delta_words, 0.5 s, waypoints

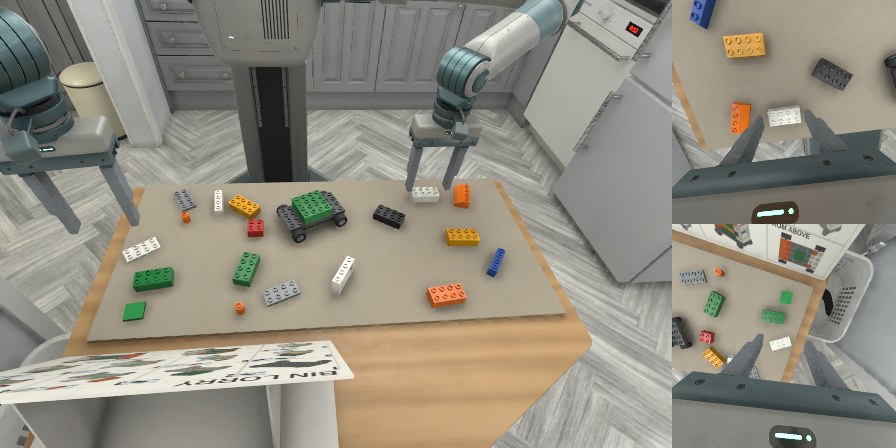R -345 435 387, 0 100 -1, -97 0 -23, 76. L 236 539 620, 0 100 0, -100 0 -10, 76. Base. Camera 594, 4 74 67, 100 -5 0

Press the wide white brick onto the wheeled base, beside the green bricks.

R right 0 L down 13 away 1 cw 1 B500500500
